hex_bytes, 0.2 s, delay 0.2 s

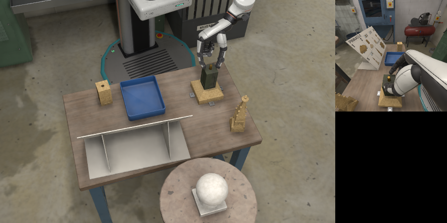R 208 1227 1079, 2 81 -59, -100 -1 -5, 22, tips 21 35 177, 22 95 178, 9 62 105, -14 57 93, -31 56 85. Base. Camera 1420, 2 83 56, 100 -2 0

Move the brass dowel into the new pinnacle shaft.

801805801800800800F7E80183E7F980A7AF7ED7FB8057F380180E7FE800800800800800800
